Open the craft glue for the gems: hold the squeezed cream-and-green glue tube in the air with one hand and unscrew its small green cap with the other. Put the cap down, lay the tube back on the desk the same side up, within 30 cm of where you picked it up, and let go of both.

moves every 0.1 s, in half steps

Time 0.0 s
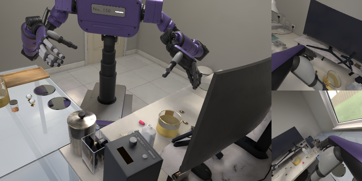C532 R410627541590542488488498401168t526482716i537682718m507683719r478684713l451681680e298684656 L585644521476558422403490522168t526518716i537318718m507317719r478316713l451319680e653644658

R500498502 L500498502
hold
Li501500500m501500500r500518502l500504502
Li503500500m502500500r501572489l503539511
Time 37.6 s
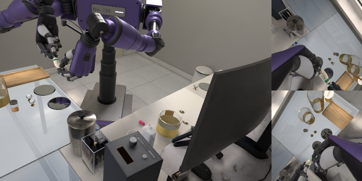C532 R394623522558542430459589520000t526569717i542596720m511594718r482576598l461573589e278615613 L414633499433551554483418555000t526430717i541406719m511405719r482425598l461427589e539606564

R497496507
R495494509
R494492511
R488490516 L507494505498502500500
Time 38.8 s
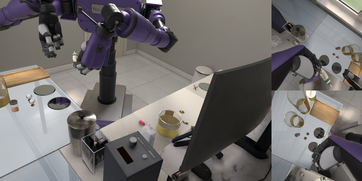C532 R391625525542549423477587542000t526569717i542596720m511594718r482576598l461573589e278610611 L437624505450560562500428570000t526430717i541406719m511405719r482425598l461427589e558597563

R539540466526544486500e565502436 L570468520490528497500e533456501
R541538466526544484500e557488445 L569470516490528497500e525462502
R539536466524544484500e558502451 L566476511489528496500e510474501
R537540464524544482500 L559494500489528494500e496484499
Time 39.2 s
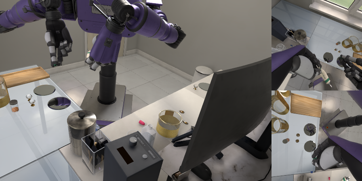C532 R398635517520561423505577563000t526569717i542596720m511594718r482576598l461573589e291609598 L453619508464568565513435575000t526430717i541406719m511405719r482425598l461427589e569590564

R539542462524542482500 L553510490489526492500
R539540460524542482500 L549526479490526489500
R537538460521542481500 L544534471488526488500
R537540460519544481500 L540542468486524486500
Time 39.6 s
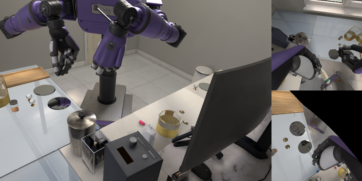C532 R405646508503575434538560570000t526569717i542596720m511594718r482576598l461573589e306613589 L465626502483575563524441577000t526430717i541406719m511405719r482425598l461427589e570588565

R535542461519544481500 L539548466484522484500
R536540458519542481500 L539548466484522484500t501489496m499505498
R534538457520542483500 L539548464484522486500
R532540457518544483500 L537548464484522486500
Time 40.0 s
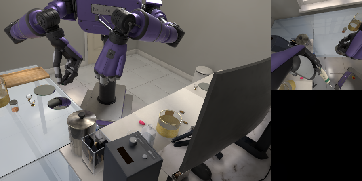C532 R412656499492587452567540562000t526569717i542596720m511594718r482576598l461573589e318617584 L475638493502583556532446578000t526431717i541406719m510406719r482425598l461427589e567588564

R534542457517544481500 L539550466482522485500e479504497
R532542457517544481500 L541550466482522485500e484506498
R530542457515544482500 L541548466482522486500e486512498
R530542457516544484500 L539550466482522486500e486518498
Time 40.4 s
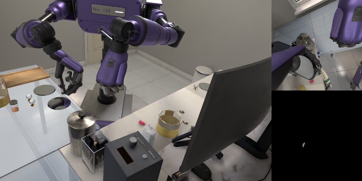C532 R419665492489595472587523543000t526569717i542596720m511594718r482576598l461573589e330621580 L484648485519587546539450578000t526431717i541406719m510406719r482425598l461427589e567588564

R530542455516544484500 L540550468482522486500e492518499
R528544456516544484500 L540550468482524486500e492526499
R524548460514542484500 L542550468482524488500e494536499
R521550465510538486500 L538552470484520488500
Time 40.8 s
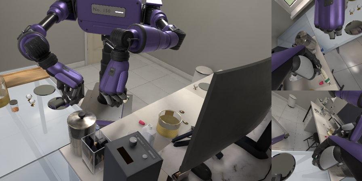C532 R425675483494600494599507514000t526569717i542596720m511594718r482576598l461573589e340625578 L494660476535589531548455575000t526431717i541406719m510406719r482425598l461427589e570592565

R516552473504530489500 L537552474486518490500
R512554482501520492500 L527552480489516492500
R504552489497514494500 L520552485491512493500
R501546496495508497500 L511552494493508497500
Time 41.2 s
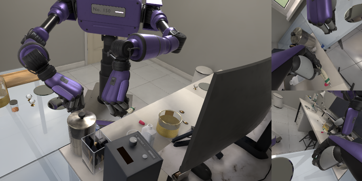C532 R429688479499600503600501496000t526569717i542596720m511594718r482576598l461573589e344630579 L501673469545587518554457572000t526431717i541406719m510406719r482425598l461427589e573598566

R500540500 L508546499
R499528504 L502538502
R499516504 L500532502498500500500
R498508502 L498520502
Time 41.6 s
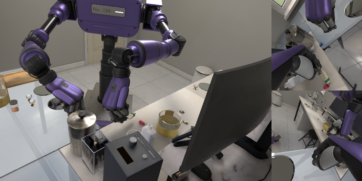C532 R429694479500600500600500495000t526569717i542596720m511594718r482576598l461573589e343634581 L502682469545588517555458572000t526431717i541406719m510406719r482425598l461427589e574603566

R498504502 L499512504
R500500502
hold
hold
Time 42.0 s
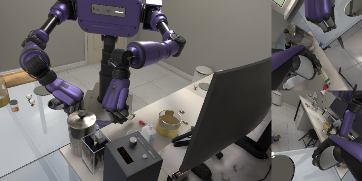C532 R429695479500600500600500495000t526569717i542596720m511594718r482576598l461573589e343635581 L502683469545588517555458572000t526431717i541406719m510406719r482425598l461427589e574604567

hold
hold
R498500502
hold
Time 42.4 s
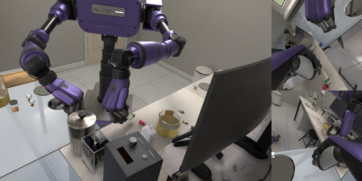C532 R429695478500600500600500495000t526569717i542596720m511594718r482576598l461573589e343635581 L502683469545588517555458572000t526431717i541406719m510406719r482425598l461427589e574604567

R501500504
hold
R500498502
R500500502
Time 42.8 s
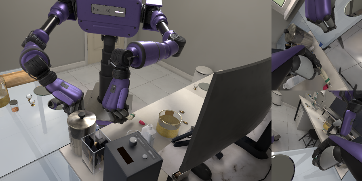C532 R429695478500600500600500495000t526569717i542596720m511594718r482576598l461573589e343635581 L502683469545588517555458572000t526431717i541406719m510406719r482425598l461427589e574604567

hold
hold
hold
L500500502
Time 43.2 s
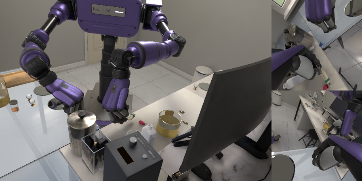C532 R429696479500600500600500495000t526569717i542596720m511594718r482576598l461573589e343635581 L502683469545588517555458572000t526431717i541406719m510406719r482425598l461427589e574604567

R498498502t500501499i499501499m500503500r500499503l501499502 L500504502
Rt500490500i500509500m500511500r500498505l502497508 L498512502
Rt500484501i501515500r500496514l502494511 L498516502
Rt500483501i500514500m500516501r500497512l501497511 L501520504e473510496
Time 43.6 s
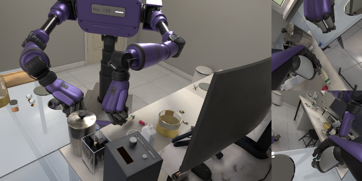C532 R429696479500600500600500495023t526557717i542608719m511604718r482572609l462568599e343635581 L502686469545588517555458572000t526431717i541406719m510406719r482425598l461427589e574605567

L503520504
R500494502t500497500r500500504l501500503 L502520502498500500500
R501492504m500501500r500499503l501500502 L500522502498500500500
R500486502 L500522502t500489496
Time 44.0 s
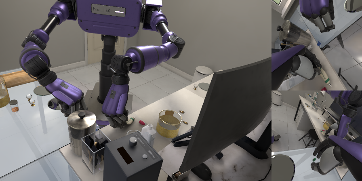C532 R429695479500600500600500495036t526551718i541613719m511613719r483571615l463568604e343635581 L502692469545588517555458572000t526431717i541406719m510406719r482425598l461427589e574607567

R500478502 L499518504
R499466506 L499512504
R499460508 L501506504
R499472506498500500500
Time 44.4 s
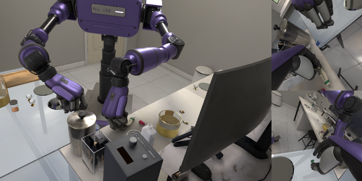C532 R429689479500600500600500495036t526551718i541613719m511613719r483570616l463568604e342633581 L502694469546587517555458572000t525431717i541406719m510405719r482425598l461427589e573608567

L500498502
hold
hold
R495472523497498496500 Lt500492498i499504499m500504499
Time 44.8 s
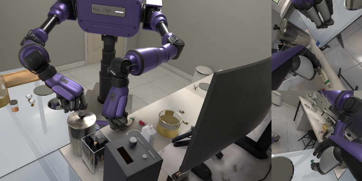C532 R428688480500600499600500495036t526551718i541613719m511613719r483570616l463568604e341633581 L502695469545588516555458572000t525431717i541406719m510405719r482425598l461427589e573609567

R490444544491498495500 Lt500497499i500501499m500501499
R482432557485500494500 Lt500501500i500499500m500499500l500500501
R481436565483500494500 L499496504t500502500i500498500m500498500l500500501
R480442570485498494500 Lt500503500i500497500m500497500l501500500
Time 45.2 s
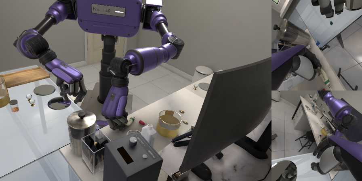C532 R425674492503599484600496495036t526551718i541613719m511613719r483570616l463568604e325639589 L502694469546587517555458572003t525433717i541404719m510403720r482425598l461427589e573608567

R480440570487498494500e444514530 Lt500504500i500496500m500496500l501500500
R481446561491498493500e455506525 Lt501509500i500490500m500491499r500504505l501503506
R486462544495496495500 Lm500492500r501506507l500501506
R492480525 L498496500t501505501i500491501r500501508l501502506
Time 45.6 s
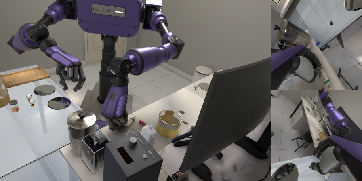C532 R422664502507596473600492496036t526551718i541613719m511613719r483570616l463568604e310642598 L502694469545588516555458572021t526442717i541396719m510394719r483430604l461428595e573609567

R497494510 L498496500m501499500r500501507l503504506
L494490499i501494501l502504506
L487482496r500500504l501501506
L483472496i501498500r500500504l500500503
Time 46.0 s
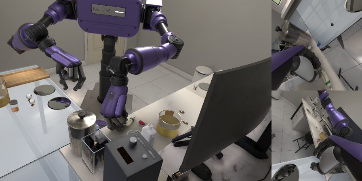C532 R422664503507597476600492497036t526551718i541613719m511613719r483570616l463568604e311642598 L500692468545588517555458572024t526443718i542390720m511394719r483429611l463432602e572608567

R499496504500500500500 L484460502496500499500i500502500r500500504l500499503
R501498504 L490450518492500501500i500503500r500500504
L502442540488500502500e535488507
L515436559486500502500e561488515
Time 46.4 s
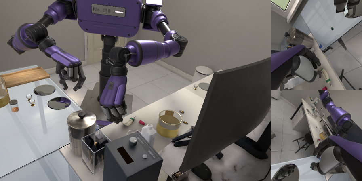C532 R422664503507597476600492497036t526551718i541613719m511613719r483570616l463568604e311642598 L498683471545589511555463575023t526442718i542393720m511394719r483429615l462431604e578604568

L525432571484500504500e574490522
L529434577486500504500e574486526
L531438574490500501500e560488524
L528446567494498501500e541492518
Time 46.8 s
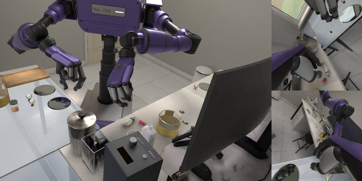C532 R422664503507597476600492497036t526551718i541613719m511613719r483570616l463568604e311642597 L504668486541591494557480580023t526442718i542393720m511394719r483429616l462431604e601600576

L519460550500498498500
L513474532506498497500
L506488515508498497500
hold
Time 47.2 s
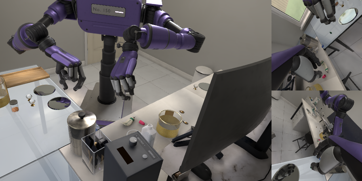C532 R422664503507597476600492497036t526551718i541613719m511613719r483570616l463568604e311642598 L507662494540591490557484580023t526442718i542393720m511394719r483429616l462431604e608599579

hold
hold
hold
hold
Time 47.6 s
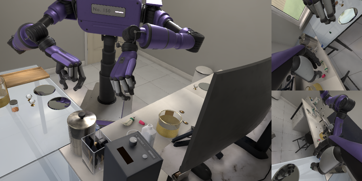C532 R422664503507597476600492497036t526551718i541613719m511613719r483570616l463568604e311642598 L507662494541591493556481580023t526442718i542393720m511394719r483429616l462431604e606598578

hold
hold
hold
hold
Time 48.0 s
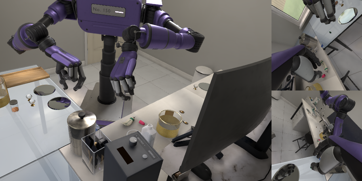C532 R422664503507597476600492497036t526551718i541613719m511613719r483570616l463568604e311642598 L507662494541591493556481580023t526442718i542393720m511394719r483429616l462431604e606598578

hold
hold
hold
hold
